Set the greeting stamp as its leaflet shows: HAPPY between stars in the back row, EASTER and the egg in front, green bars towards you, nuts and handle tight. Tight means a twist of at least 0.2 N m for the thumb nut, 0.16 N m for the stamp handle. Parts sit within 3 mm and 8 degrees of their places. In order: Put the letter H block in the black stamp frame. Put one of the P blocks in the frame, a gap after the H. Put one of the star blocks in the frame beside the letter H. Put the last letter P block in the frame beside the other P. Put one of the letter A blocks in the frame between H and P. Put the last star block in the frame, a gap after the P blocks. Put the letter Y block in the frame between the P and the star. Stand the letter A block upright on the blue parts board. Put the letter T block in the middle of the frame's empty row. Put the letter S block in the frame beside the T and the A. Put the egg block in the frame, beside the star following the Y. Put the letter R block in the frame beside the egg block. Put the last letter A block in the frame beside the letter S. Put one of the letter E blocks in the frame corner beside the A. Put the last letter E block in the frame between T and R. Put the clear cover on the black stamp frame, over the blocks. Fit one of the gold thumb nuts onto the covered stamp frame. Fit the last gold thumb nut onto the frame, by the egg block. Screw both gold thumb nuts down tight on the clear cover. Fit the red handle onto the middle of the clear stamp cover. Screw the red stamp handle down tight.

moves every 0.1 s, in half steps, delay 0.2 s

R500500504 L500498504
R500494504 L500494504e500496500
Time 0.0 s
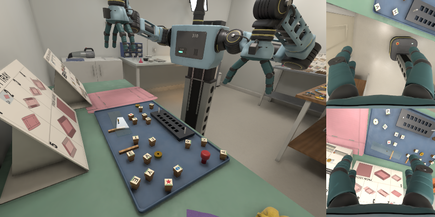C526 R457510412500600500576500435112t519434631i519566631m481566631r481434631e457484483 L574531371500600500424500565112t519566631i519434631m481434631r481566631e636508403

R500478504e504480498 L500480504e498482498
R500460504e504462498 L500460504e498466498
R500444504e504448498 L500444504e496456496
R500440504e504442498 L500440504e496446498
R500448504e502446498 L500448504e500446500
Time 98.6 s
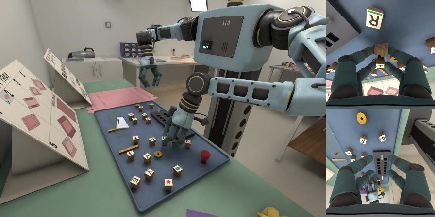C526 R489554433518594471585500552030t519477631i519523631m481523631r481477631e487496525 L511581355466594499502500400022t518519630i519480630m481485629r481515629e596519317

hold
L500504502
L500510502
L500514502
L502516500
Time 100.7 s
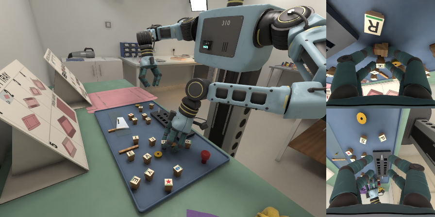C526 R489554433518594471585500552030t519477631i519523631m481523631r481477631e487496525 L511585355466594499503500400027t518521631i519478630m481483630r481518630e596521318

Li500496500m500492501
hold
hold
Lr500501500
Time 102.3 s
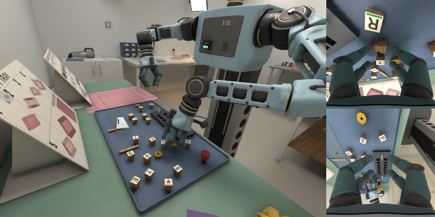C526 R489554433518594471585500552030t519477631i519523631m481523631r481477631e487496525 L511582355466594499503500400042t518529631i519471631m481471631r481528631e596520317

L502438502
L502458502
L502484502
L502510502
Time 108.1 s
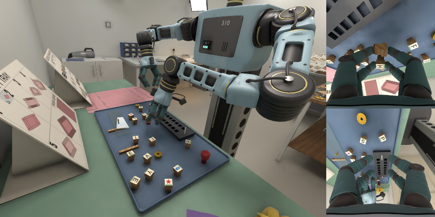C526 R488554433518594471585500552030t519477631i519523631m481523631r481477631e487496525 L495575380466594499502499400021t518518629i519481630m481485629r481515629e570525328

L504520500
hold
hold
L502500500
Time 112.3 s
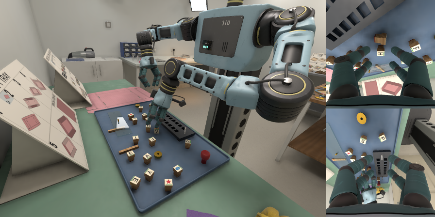C526 R488554433518594471585500552030t519477631i519523631m481523631r481477631e487496525 L495575380466594499502500400041t518529631i519471631m481472631r481529631e570526329

L502510502
L502526500
L502532500
L502530500
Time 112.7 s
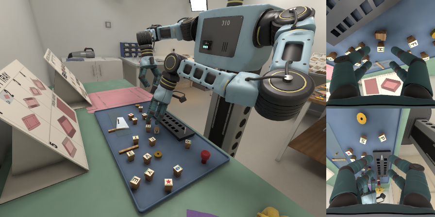C526 R488554433518594471585500552030t519477631i519523631m481523631r481477631e487496525 L495572380466594499503500400041t518529631i519471631m481472631r481528631e569525328

L504520500
L502510500
L502504500
hold
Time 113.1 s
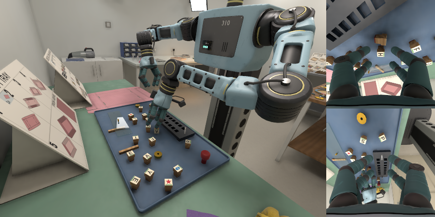C526 R488554433518594471585500552030t519477631i519523631m481523631r481477631e487496525 L495577380466594499503500400041t518529631i519471631m481472631r481529631e570527329

hold
hold
L504506500
L504514500502502500500
L504524500
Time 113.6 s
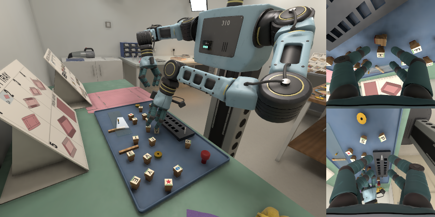C526 R488554433518594471585500552030t519477631i519523631m481523631r481477631e487496525 L495577380466594499503500400041t518529631i519471631m481472631r481529631e570527329

L502530500
L502530500
L502528500
L502522500
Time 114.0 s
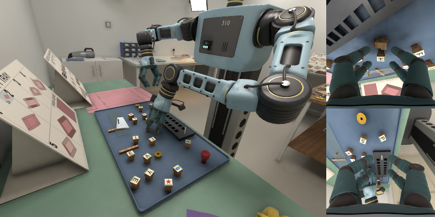C526 R488554433518594471585500552030t519477631i519523631m481523631r481477631e487496525 L495581380466594500503501400041t518529631i519471631m481472631r481529631e571528329

L502516500
L502510500
hold
hold
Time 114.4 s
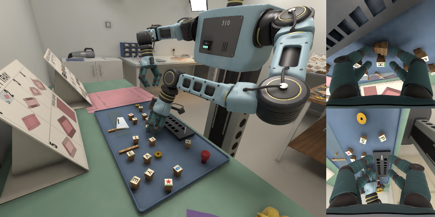C526 R488554433518594471585500552030t519477631i519523631m481523631r481477631e487496525 L495585380466594500503500400041t518529631i519471631m481472631r481529631e571529330

hold
Lt500494500i500506500m500505500r500495500
Lt500488500i500512500m500511500r500489500
L502500500i500511500
Lt500494498i500511497m500511498r500490498
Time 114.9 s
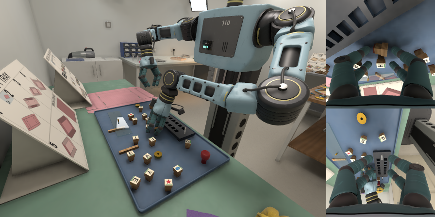C526 R488554433518594471585500552030t519477631i519523631m481523631r481477631e487496525 L495585380466594500503501400039t518528631i519472631m481472631r481528631e571529330

Lt500485494i500525490m500523491r500477491
Lt500477488i500537479m500533481r500467481
Li500535481m500529483r500470484
Lt500478490i500534481m500528484r500472484
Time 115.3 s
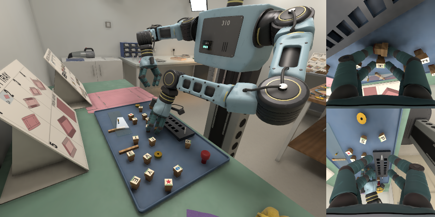C526 R488554433518594471585500552030t519477631i519523631m481523631r481477631e487496525 L495585380466594500503501400023t518520630i519480631m481484630r481516629e571529330

Lm500528484r500472484
Lt500478490i500535480m500529483r500471483
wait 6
L504496500
L504486500
L504468500
L502446500
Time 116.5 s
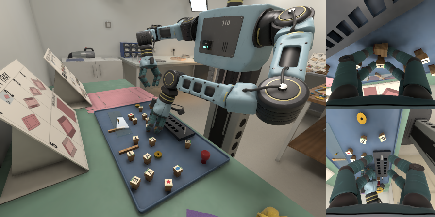C526 R488554433518594471585500552030t519477631i519523631m481523631r481477631e487496525 L495585380466594500503501400021t518519630i519481631m481485629r481515629e571529330

L504428496
L512418482e499466476
L524420465
L543438437
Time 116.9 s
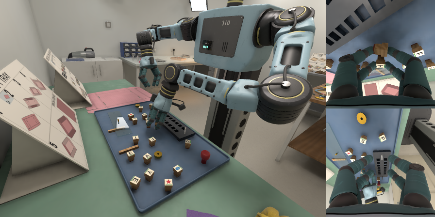C526 R488554433518594471585500552030t519477631i519523631m481523631r481477631e487496525 L495578380466594500503501400021t518519630i519481631m481485629r481515629e571527329

L558460413
L568484395
L570504393498500500500
L560528409
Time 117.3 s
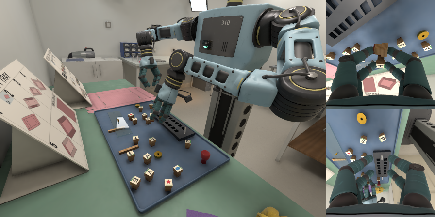C526 R488554433518594471585500552030t519477631i519523631m481523631r481477631e487496525 L500568373466594500502501400021t518519630i519481631m481485629r481515629e577522322

L546544430
L529558458
L516562478
L507556493i500536479
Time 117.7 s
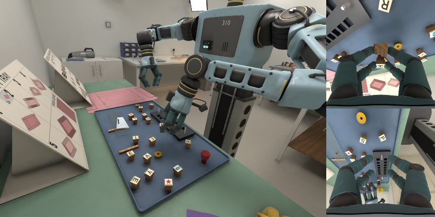C526 R489554433518594471585500552030t519477631i519523631m481523631r481477631e487496525 L510571358465594499502500400021t518519630i519481631m481485629r481515629e593517316

L504544500e500510504
L502528500
hold
L502504500
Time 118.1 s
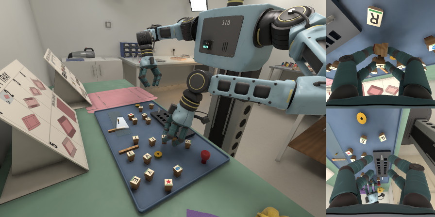C526 R488554433518594471585500552030t519477631i519523631m481523631r481477631e487496525 L511580355466594499502500400021t518519630i519481631m481486629r481515629e596519317

hold
hold
L502504500
L500510500
L500514502
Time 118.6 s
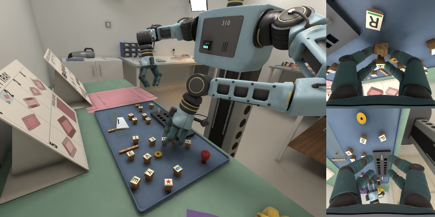C526 R489554433518594471585500552030t519477631i519523631m481523631r481477631e487496525 L511581355466594499502500400021t518519630i519481631m481485629r481515629e596519317

L502516502
L502514502
L502510502
L502506500
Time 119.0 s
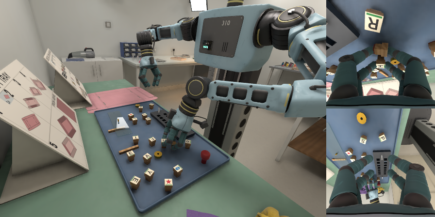C526 R489554433518594471585500552030t519477631i519523631m481523631r481477631e487496525 L511584355466594499502500400021t518519630i519481631m481485629r481515629e596520317

hold
hold
hold
Lt500483494i500528486m500523489r500477489
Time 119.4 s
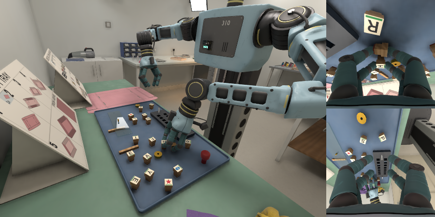C526 R489554433518594471585500552030t519477631i519523631m481523631r481477631e487496525 L511585355466594499502500400021t518519630i519481631m481485629r481515629e596520318

Lt500494498i500510496m500508497r500492497
Lt500501500i500499500m500499500r500501500
Lt500503500i500497500m500497500r500503500
Lt500505500i500495500m500495500r500505500
Lt500509501i500492500m500488501r500511501
hold
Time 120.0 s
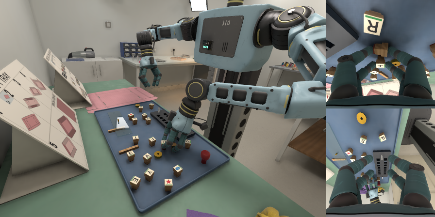C526 R489554433518594471585500552030t519477631i519523631m481523631r481477631e487496525 L511585355466594499502500400027t518521630i519478631m481483630r481518629e596520318

Lt500504501
Lt500501500i500498500r500504501
hold
hold
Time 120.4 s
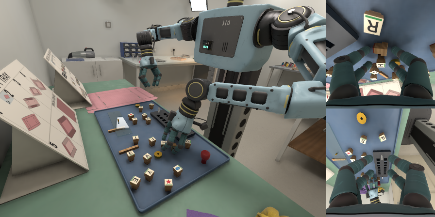C526 R489554433518594471585500552030t519477631i519523631m481523631r481477631e487496525 L511585355466594499502500400041t518529631i519471631m481472631r481528630e596520318

L502498502
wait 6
L502484500
L502468500
L498444500
L494430501500500502500
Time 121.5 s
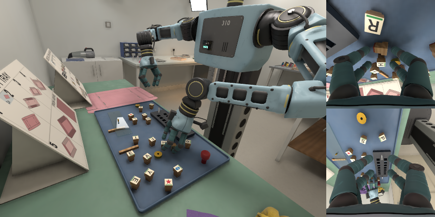C526 R489554433518594471585500552030t519477631i519523631m481523631r481477631e487496525 L511584355465594499502500400041t518529631i519471631m481472631r481529631e596520318

L478430499501500508500
L466442498499500512500
L459470497499498512500
L461498496499498512500
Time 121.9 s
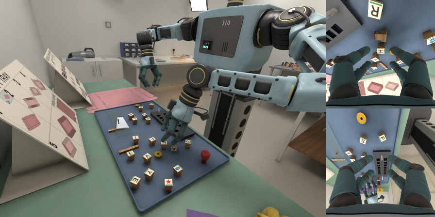C526 R489554433518594471585500552030t519477631i519523631m481523631r481477631e487496525 L509574355464593499503500400041t518529631i519471631m481472631r481529631e595518316

L474518499
L488524499
L498518500
hold
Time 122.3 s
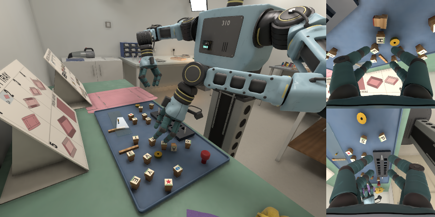C526 R488554433518594471585500552030t519477631i519523631m481523631r481477631e487496525 L503573354458591499503500400041t518529631i519471631m481472631r481529631e593518317

hold
hold
hold
Lt500495500i500505500m500504500r500495500
L502500500
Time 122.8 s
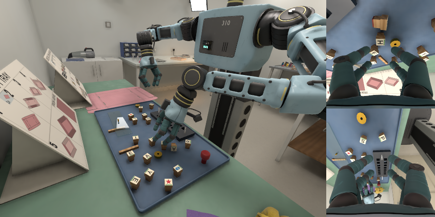C526 R489554433518594471585500552030t519477631i519523631m481523631r481477631e487496525 L503575354458591499503500400041t518529631i519471631m481472631r481529631e593519317

Lr500495500
Li500504499m500503499r500496499
Lt500491498i500514496m500514497r500486496
Lt500497499i500504499m500504499r500495499
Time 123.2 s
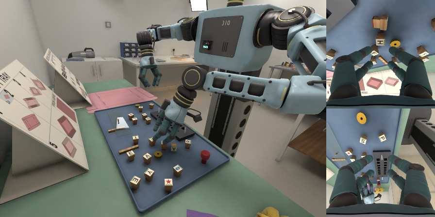C526 R489554433518594471585500552030t519477631i519523631m481523631r481477631e487496525 L503575354458591499503500400032t518524631i519475631m481475631r481524631e593519317

L500504500t500492498i500511497m500511497r500488497
L498510500t500504501i500494502m500495502r500506502e494498499
L498518502
L500526500
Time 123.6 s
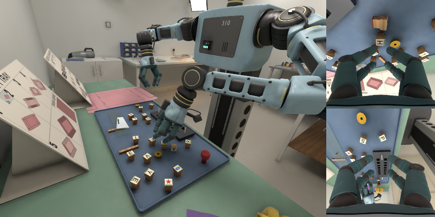C526 R489554433518594471585500552030t519477631i519523631m481523631r481477631e487496525 L503575354458591499503500400017t518518629i519484629m481484629r481515629e593519317

L502528502m500496501
L502526502
L502518500
L502510500r500501500
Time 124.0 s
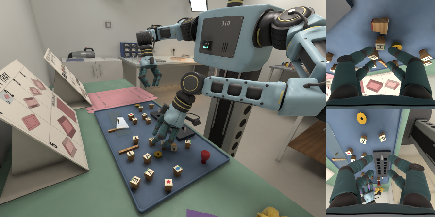C526 R489554433518594471585500552030t519477631i519523631m481523631r481477631e487496525 L503579354458591499503500400029t518523631i519478631m481478631r481522631e592520318

hold
hold
hold
R506506501498484500500 Lt500495500i500505500m500506500r500494500
R512514501494466497500 L502500500t500498500i500504499m500504499r500496499
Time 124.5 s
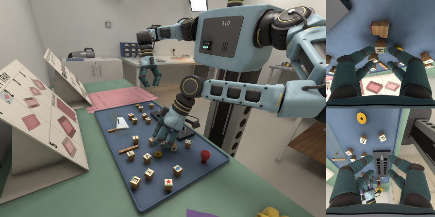C526 R489554433518594471585500552030t519477631i519523631m481523631r481477631e487496525 L503581354458591499503500400029t518523631i519477631m481477631r481523631e592521318

R518530500491442493500 Lt500489497i500517494m500517494r500482494
R522544499489428491500 Lt500496500i500504500m500504500r500495500
R520560500491436491500 Lt500497501i500502501m500502501
R514568500493454495500 Lt500503501i500496502m500499503r500501503
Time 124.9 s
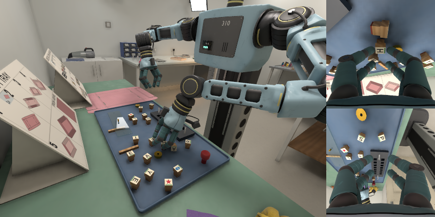C526 R490556433524593472577500564030t519477631i519523631m481523631r481477631e486497524 L503581354458591499503500400020t518519630i519483630m481483630r481517630e592521318

R508572501 Lt500494498i500511496m500509497r500492497
R506570501498488500500 L502500502t500483492i500527486m500524487r500476487
R504558502 Lt500472485i500539475m500536475r500464475
R502544502 L502496502t500474486i500536477m500528480r500472480
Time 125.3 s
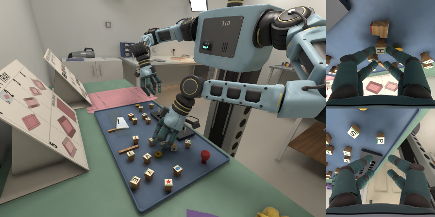C526 R492566433535591477555500584030t519477631i519523631m481523631r481477631e484502520 L503581354458591499503500400018t518518631i519483631m481487630r481513630e592521318

L502482500t500476488i500535478m500526482r500474482
R502512500 L502464500
L502442502500506500500t500476488
L503428506500516500500
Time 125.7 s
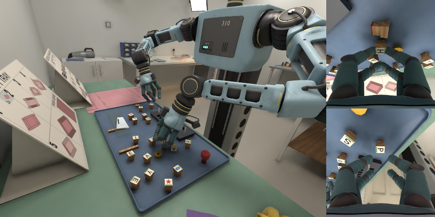C526 R493574433536591477553500585030t519477631i519523631m481523631r481477631e484505519 L503581354458591499503500400013t518515629i519485630m481495627r481505627e592521318

L506432515500544500500
L509446525500576500500
L514466535500610500500
L519482542500634500500
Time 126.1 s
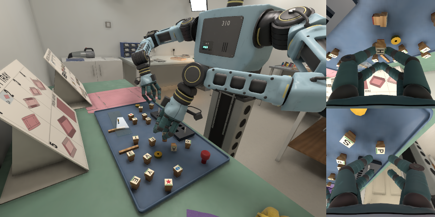C526 R493575433535591477553501585030t519477631i519523631m481523631r481477631e484505519 L503571355458591502495500400013t518515629i519485630m481495627r481505627e593517316

L521492544500646500500
L523496546502652502500
L525498545502654502500
L527496543504656502500
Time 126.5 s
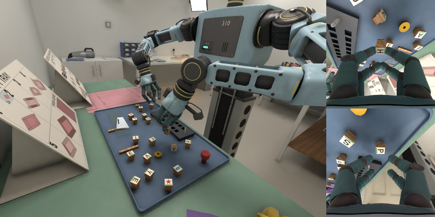C526 R493575433535591477553501585030t519477631i519523631m481523631r481477631e484505519 L506567361468591526436500423013t518515629i519485630m481495627r481505627e592513315

L527496541502656500500e408498525
L528498537502656500500
L528498533500656500500
L528498531500656500500
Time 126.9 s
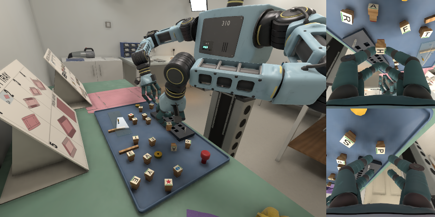C526 R493575433535591477553501585030t519477631i519523631m481523631r481477631e484505519 L510567369499591542400500497013t518515629i519485630m481495627r481505627e582514317

L525496527500656500500
L523498526500656500500e409480549
L521498524500656500500e411460549
L517498522500656500500e415440546
